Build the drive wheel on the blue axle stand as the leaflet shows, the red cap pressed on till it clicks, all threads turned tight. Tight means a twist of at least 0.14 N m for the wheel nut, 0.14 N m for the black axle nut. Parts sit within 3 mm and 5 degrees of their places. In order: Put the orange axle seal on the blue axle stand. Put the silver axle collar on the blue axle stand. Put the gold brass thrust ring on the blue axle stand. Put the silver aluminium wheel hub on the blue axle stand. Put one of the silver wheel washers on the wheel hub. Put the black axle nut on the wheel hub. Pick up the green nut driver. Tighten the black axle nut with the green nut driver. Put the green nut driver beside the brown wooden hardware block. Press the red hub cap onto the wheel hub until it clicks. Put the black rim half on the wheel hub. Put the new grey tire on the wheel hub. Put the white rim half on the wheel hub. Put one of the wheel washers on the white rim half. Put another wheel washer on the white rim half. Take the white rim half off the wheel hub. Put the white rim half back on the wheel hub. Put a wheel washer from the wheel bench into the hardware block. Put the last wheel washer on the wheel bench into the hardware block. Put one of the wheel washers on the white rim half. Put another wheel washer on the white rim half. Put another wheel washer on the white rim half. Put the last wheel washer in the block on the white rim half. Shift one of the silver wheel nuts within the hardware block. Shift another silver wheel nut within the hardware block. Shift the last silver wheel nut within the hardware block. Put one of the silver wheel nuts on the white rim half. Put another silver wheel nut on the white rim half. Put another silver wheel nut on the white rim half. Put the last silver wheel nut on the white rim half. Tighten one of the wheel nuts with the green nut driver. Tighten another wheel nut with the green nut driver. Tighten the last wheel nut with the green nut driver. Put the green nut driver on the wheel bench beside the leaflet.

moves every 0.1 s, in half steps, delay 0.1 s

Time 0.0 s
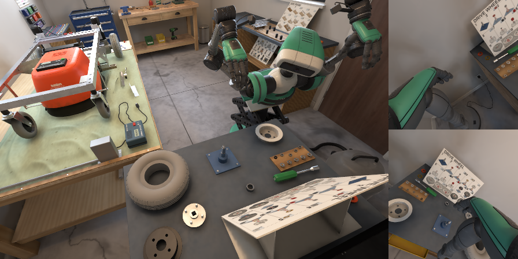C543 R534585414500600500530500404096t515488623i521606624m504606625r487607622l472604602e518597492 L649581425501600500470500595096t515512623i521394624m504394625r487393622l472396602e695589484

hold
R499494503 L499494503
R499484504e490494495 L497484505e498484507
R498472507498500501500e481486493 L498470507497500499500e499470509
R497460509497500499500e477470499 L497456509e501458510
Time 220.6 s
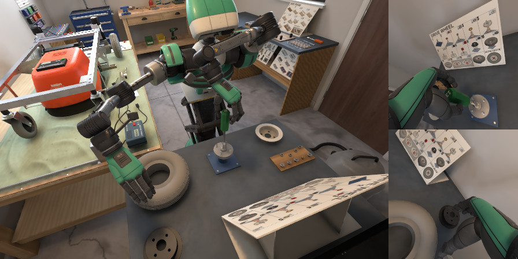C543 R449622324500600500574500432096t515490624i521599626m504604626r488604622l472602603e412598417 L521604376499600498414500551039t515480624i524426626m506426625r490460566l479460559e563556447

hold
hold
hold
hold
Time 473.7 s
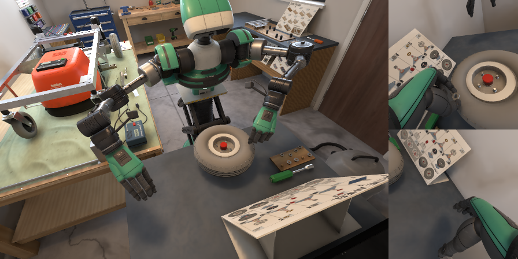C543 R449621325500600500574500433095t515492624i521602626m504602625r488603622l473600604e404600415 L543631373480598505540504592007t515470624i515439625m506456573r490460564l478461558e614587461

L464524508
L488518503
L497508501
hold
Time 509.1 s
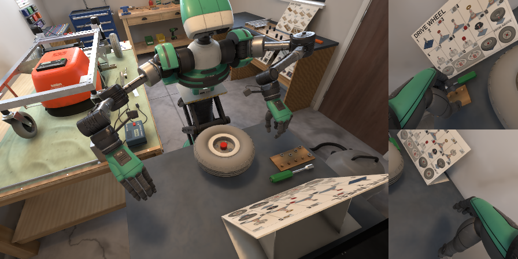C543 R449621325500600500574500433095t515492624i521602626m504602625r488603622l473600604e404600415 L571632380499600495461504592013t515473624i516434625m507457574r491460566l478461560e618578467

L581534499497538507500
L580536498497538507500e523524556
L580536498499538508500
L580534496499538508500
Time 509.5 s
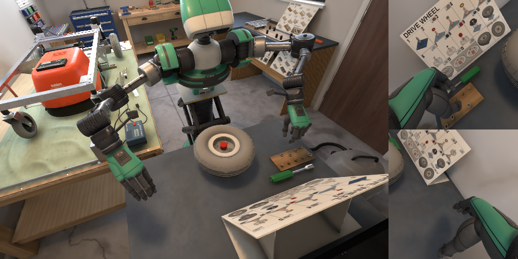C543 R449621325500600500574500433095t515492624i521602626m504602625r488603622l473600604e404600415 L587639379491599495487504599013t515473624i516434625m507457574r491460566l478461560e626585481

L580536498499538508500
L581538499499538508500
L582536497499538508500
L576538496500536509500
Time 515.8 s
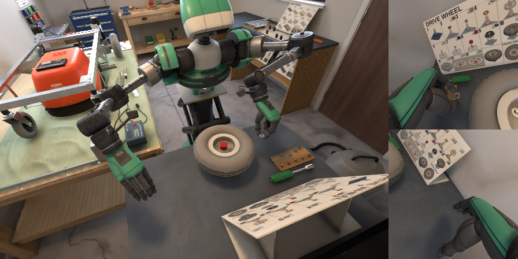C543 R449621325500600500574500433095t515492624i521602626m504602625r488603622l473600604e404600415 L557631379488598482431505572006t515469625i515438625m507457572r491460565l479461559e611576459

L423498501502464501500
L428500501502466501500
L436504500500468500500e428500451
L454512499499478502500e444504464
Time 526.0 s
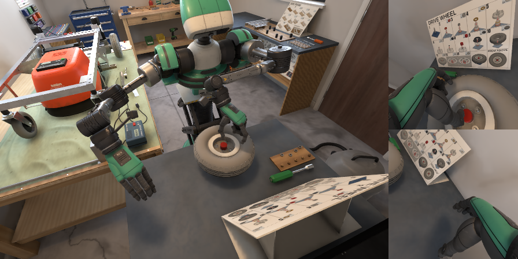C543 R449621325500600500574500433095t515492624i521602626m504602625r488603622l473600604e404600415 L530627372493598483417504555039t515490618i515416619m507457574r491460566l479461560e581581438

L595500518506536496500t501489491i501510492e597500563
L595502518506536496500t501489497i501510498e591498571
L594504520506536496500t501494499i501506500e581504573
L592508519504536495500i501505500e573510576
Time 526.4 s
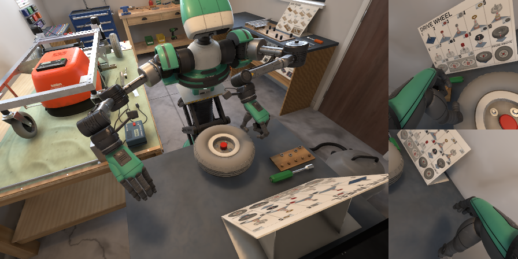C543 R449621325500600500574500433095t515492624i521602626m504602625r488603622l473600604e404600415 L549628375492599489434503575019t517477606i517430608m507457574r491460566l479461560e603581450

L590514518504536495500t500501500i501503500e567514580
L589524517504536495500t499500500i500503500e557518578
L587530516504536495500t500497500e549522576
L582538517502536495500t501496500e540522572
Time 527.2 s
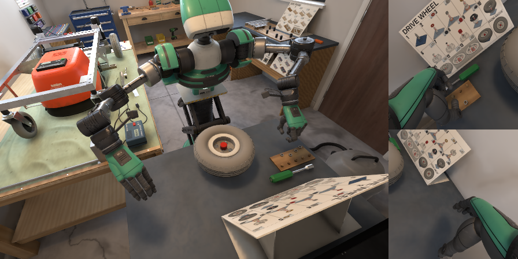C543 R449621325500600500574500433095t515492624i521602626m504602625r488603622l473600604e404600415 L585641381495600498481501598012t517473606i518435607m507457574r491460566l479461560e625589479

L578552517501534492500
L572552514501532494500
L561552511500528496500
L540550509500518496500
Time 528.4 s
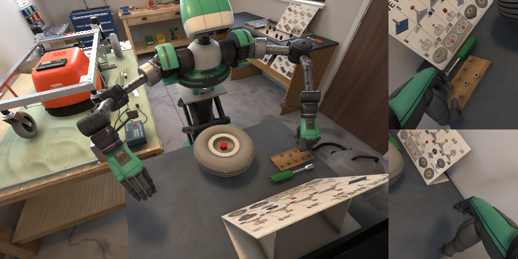C543 R449621325500600500574500433095t515492624i521602626m504602625r488603622l473600604e404600415 L605660384500600500511500599012t517472606i517434608m507457574r491460566l479461560e628595488

L500532500
L501530498
L500526500
L500520500
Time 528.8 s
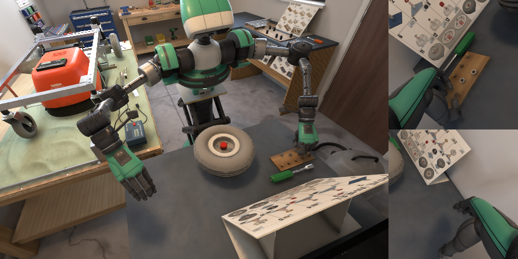C543 R449621325500600500574500433095t515492624i521602626m504602625r488603622l473600604e404600415 L604666384500600500511500599012t517472606i517434608m507457574r491460566l479461560e628597487

L500510500
L500504500
hold
hold
Lt500497500i500503500
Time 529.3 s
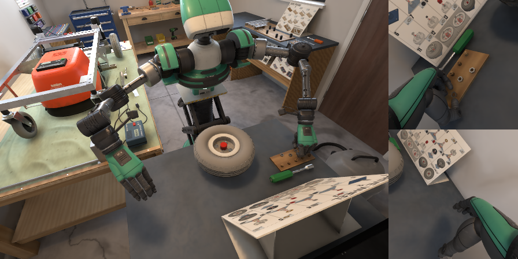C543 R449621325500600500574500433095t515492624i521602626m504602625r488603622l473600604e404600415 L604668384500600500511500599012t517472606i517434608m507457574r491460566l479461560e628598487

Lt500495500i500505500
hold
Li500505500
Li501505500
Lt500498500i501505500
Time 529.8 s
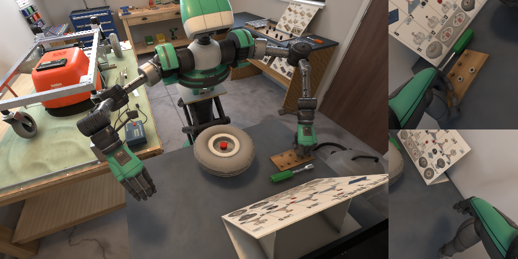C543 R449621325500600500574500433095t515492624i521602626m504602625r488603622l473600604e404600415 L604668384500600500511500599005t517468606i518439608m507457574r491460566l479461560e628598487

Lt500498500i501505500
Lt500501500i500501500
Lt500498498i500503498m500500499r499500499l500500499
Lt501497498m500500497r500500497l500500497
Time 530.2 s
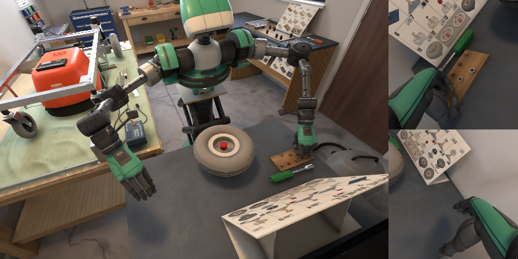C543 R449621325500600500574500433095t515492624i521602626m504602625r488603622l473600604e404600415 L604668384500600500511500599002t517467607i519443609m507457574r491460566l479461560e628598487

Lt501496498i501504498r500500497
Lm500500497r500500497l501500497
Lm500500497r500500497l501499498
Lm500500497r500500497l501499498
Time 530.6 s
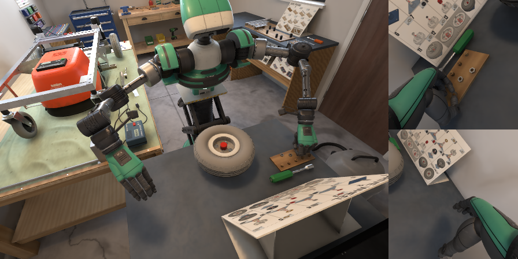C543 R449621325500600500574500433095t515492624i521602626m504602625r488603622l473600604e404600415 L605668384500600500511500599002t518466606i519443608m507457571r490460563l479461556e628598487

Lm500500497r500500497l500500498
hold
Lm500500497r500499498l500499498
hold
hold
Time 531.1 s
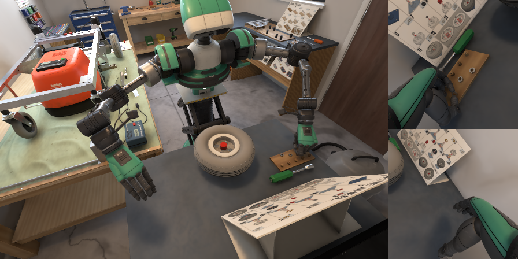C543 R449621325500600500574500433095t515492624i521602626m504602625r488603622l473600604e404600415 L604668384500600500511500599002t518466606i519443608m507456567r491460559l479460553e628598487

L500498500m500499499r499499499
L500496500
L500492500
L500490500
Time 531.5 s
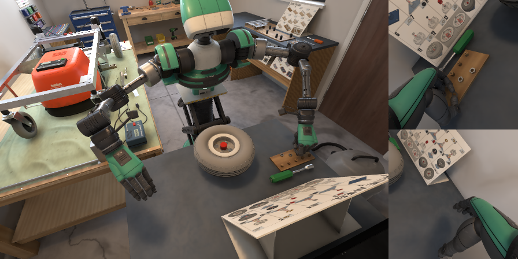C543 R449621325500600500574500433095t515492624i521602626m504602625r488603622l473600604e404600415 L604668384500600500511500599002t518466606i519443608m507456565r490459558l479459552e628598487

L499482502
L499472502
L500464500
L500466496
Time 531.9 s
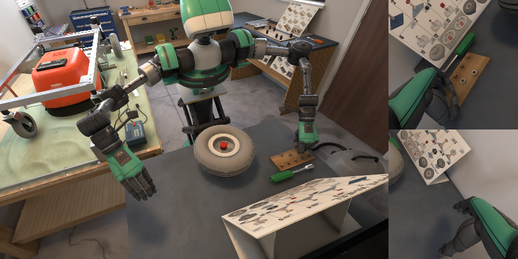C543 R449621325500600500574500433095t515492624i521602626m504602625r488603622l473600604e404600415 L605664384500600500510500599002t518466606i519443608m507456564r490459558l479459552e628597488

L494474480
L486488463
L480498445e485496445
L479506438
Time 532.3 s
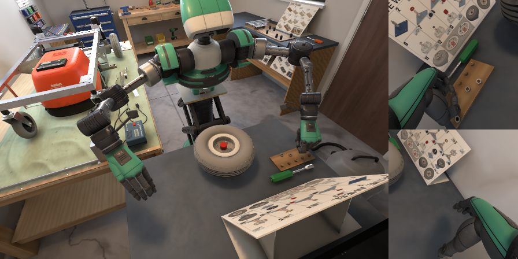C543 R449621325500600500574500433095t515492624i521602626m504602625r488603622l473600604e404600415 L603659379500600500511500599002t518466606i519443608m507456564r490459558l479459552e627596485

L485518454
L491528476
L499520493
hold
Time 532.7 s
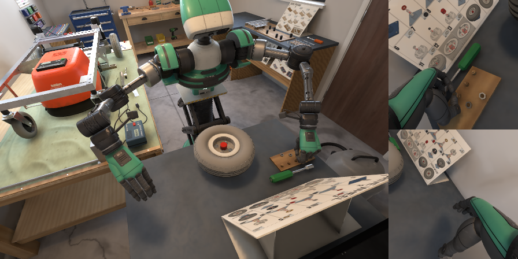C543 R449621325500600500574500433095t515492624i521602626m504602625r488603622l473600604e404600415 L600664371500600500511500599002t518466606i519443608m507455564r490459558l479459552e623597475

hold
hold
L501502498
L501504498
L501504498t500497499i501505497r500499500
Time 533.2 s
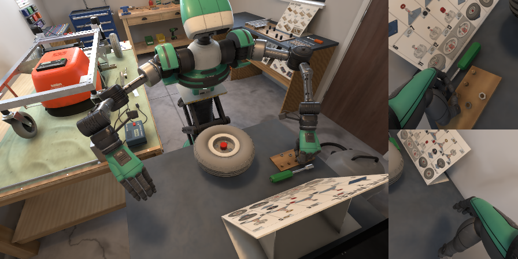C543 R449621325500600500574500433095t515492624i521602626m504602625r488603622l473600604e404600415 L600664371500600500510500599002t518466606i519443608m507455564r490459558l479459552e623597474

L500504500
L500504500
L500504500
L500504500
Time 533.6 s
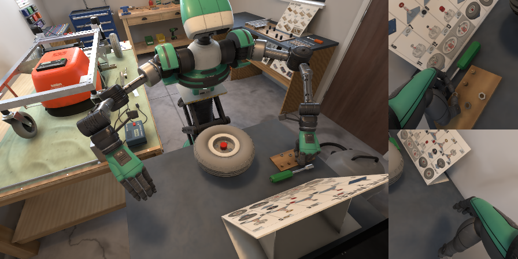C543 R449621325500600500574500433095t515492624i521602626m504602625r488603622l473600604e404600415 L600665370500600500511500599002t518467607i519443608m507455564r490458558l479459552e623598474

L500504500
hold
hold
Lt500498499i500502499
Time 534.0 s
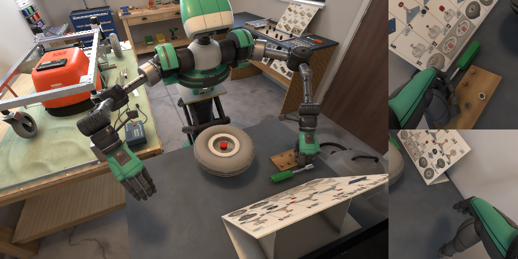C543 R449621325500600500574500433095t515492624i521602626m504602625r488603622l473600604e404600415 L600665370500600500511500599002t518467607i519443608m507455564r490458558l479459552e623598474

Lt500500501i500501500
Lt500501500i500499500
Lt500502500i500498500
Lt500503500i500497500
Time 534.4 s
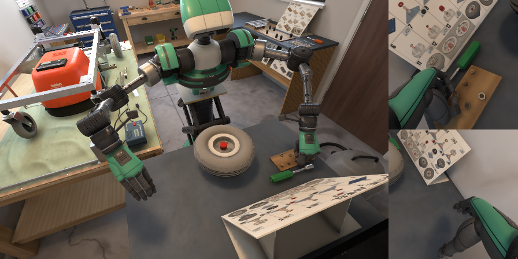C543 R449621325500600500574500433095t515492624i521602626m504602625r488603622l473600604e404600415 L600666370500600500511500599003t518467607i519443608m507455564r490458558l479459552e623598474

Lt500504500i500497500
Lt500502500i499496500m500501504r500501502l500501502
Lt500499500m500500506r500503503l500501503
Lt500499500m500500506r500503504l500501503
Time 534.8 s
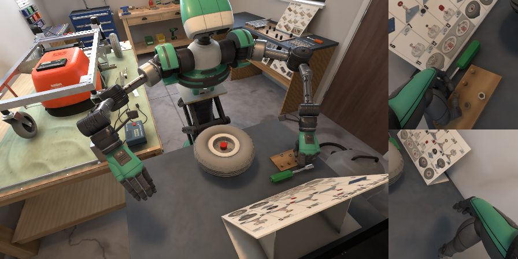C543 R449621325500600500574500433095t515492624i521602626m504602625r488603622l473600604e404600415 L600666370500600500511500599008t518471607i519439608m507456567r490459559l478460553e623598474

Lm499500505r500502503
L502494501m499501504r500500502l500500502
L501484503r500500502
L499472502r500500502l500500502
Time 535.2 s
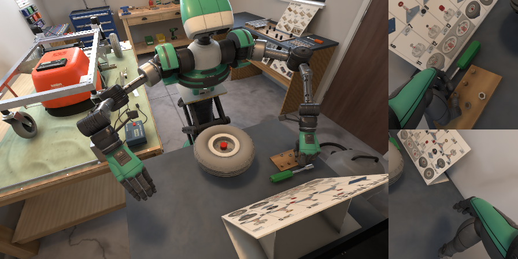C543 R449621325500600500574500433095t515492624i521602626m504602625r488603622l473600604e404600415 L600665370500600500510500599008t518470607i518437608m506457573r490461563l478460556e623598474

L500466500r500500502
L500470500l501500502
Lr500499501
Lr500499501
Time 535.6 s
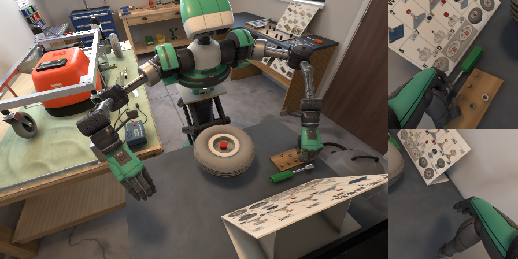C543 R449621325500600500574500433095t515492624i521602626m504602625r488603622l473600604e404600415 L600659371500600500510500599008t518470607i518437608m506457574r490461565l479460559e623596475

Lr500499501
hold
L498490499t499503500i499497500
L498472499
L499462502t500502500
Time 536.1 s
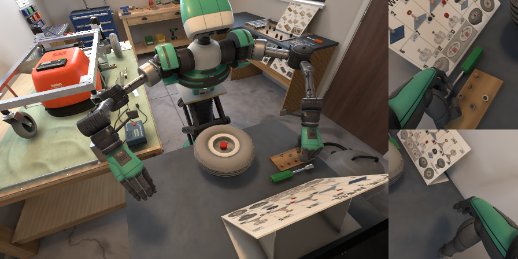C543 R449621325500600500574500433095t515492624i521602626m504602625r488603622l473600604e404600415 L600658370500600500511500599010t517471607i518436608m506457574r490460566l479460559e623596475

L500464504
L495480511500504500500
L489496519500508500500e506492516
L487510529500512500500
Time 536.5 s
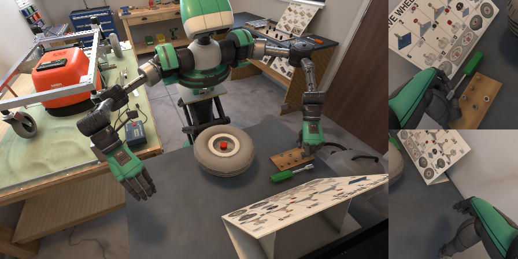C543 R449621325500600500574500433095t515492624i521602626m504602625r488603622l473600604e404600415 L599652372500600500512500599012t517472607i517434608m506457574r490460566l479460559e624594476

L484520537500514500500
L485528533500512500500
L490532517500508500500
L497528507
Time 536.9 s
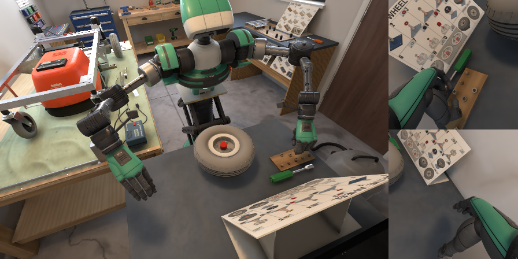C543 R449621325500600500574500433095t515492624i521602626m504602625r488603622l473600604e404600415 L596657378500600499521501598012t517472607i517434608m506457574r490460566l479460559e626595481

L499516502
hold
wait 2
L500512500
L499524497
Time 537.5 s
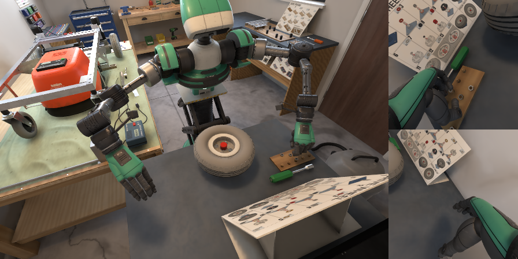C543 R449621325500600500574500433095t515492624i521602626m504602625r488603622l473600604e404600415 L596660379500600500521500598012t517472607i517434608m506457574r490460566l479460559e626596481

L501532498
L501530498
L500526500
L499520502
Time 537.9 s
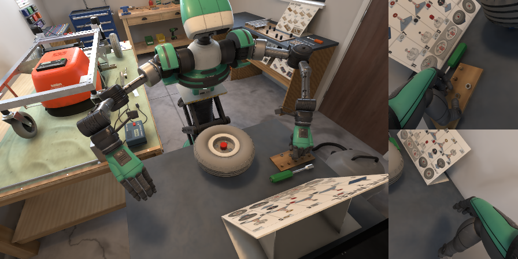C543 R449621325500600500574500433095t515492624i521602626m504602625r488603622l473600604e404600415 L596665378500600500521500598012t517472607i517434608m506457574r490460566l479460559e626598480

L500510500
hold
hold
hold
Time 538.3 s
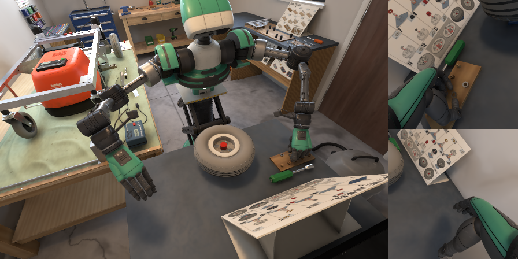C543 R449621325500600500574500433095t515492624i521602626m504602625r488603622l473600604e404600415 L596668378500600500521500598012t517472607i517434608m506457574r490460566l479460559e625599480

Lt500495500i501505500
hold
Li501505500
Lt500498500i500506500
Li500505500
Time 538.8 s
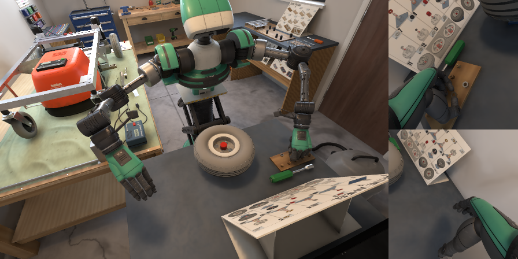C543 R449621325500600500574500433095t515492624i521602626m504602625r488603622l473600604e404600415 L596668378500600500521500598004t518468607i518439608m506457574r490460566l479460559e625599480

Lt500498500i500506500
Lt500501499i500502499
Lt500498498i501503497m500499499r500500499l500500499
Li501503497m500500497r500500497l500500497
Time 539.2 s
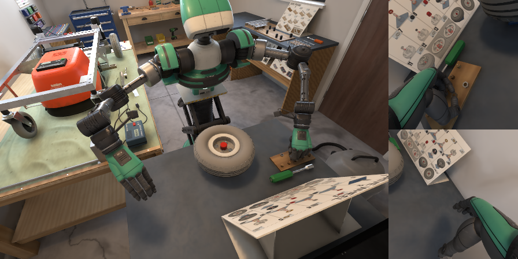C543 R449621325500600500574500433095t515492624i521602626m504602625r488603622l473600604e404600415 L596668378500600500521500598003t517468606i518443609m506457574r490460566l479460559e625599480

Lt501496498i501504498
Lt500497499m500500497r500500497
Lm500500497r500500497l500500498
Lm500500497l501499498
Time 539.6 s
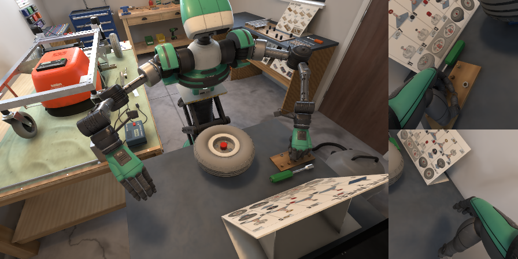C543 R449621325500600500574500433095t515492624i521602626m504602625r488603622l473600604e404600415 L596668378500600500521500598002t518466606i519443608m506457570r490460562l479460556e625599480

Lm500500497r500500497l501499498
Lm500500497l500499498
hold
Lm500499498r500499499l500500498
hold
